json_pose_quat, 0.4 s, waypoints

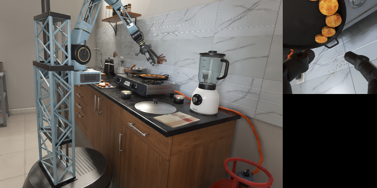R 716 -91 1085, 43 -42 -80, 82 55 15, 57, tips 0 -41 176, 30 122 159, 0 39 178, -30 124 157. Base. Camera -464 -1168 1157, 68 69 -23, 72 -69 7
{"arm": {"position": [0.716, -0.091, 1.085], "rotation": [0.305, 0.469, 0.825, -0.080], "gripper": 0.057, "thumb": [0.000, -0.041, 0.176], "index": [0.030, 0.122, 0.159], "middle": [0.000, 0.039, 0.178], "ring": [-0.030, 0.124, 0.157]}, "base": [0.000, 0.000, 0.000]}

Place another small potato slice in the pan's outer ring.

{"arm": {"position": [0.640, 0.034, 1.118], "rotation": [0.291, 0.424, 0.854, -0.076], "thumb": [0.000, -0.042, 0.176], "index": [0.030, 0.125, 0.157], "ring": [-0.030, 0.124, 0.158]}}
